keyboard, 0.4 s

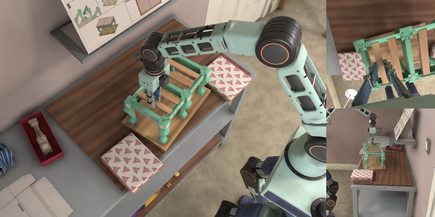R -12 988 637, -1 100 -1, 57 1 82, 22. Base. Camera 1966, 2 85 52, 100 -2 0

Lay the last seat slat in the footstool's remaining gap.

> f1 z16
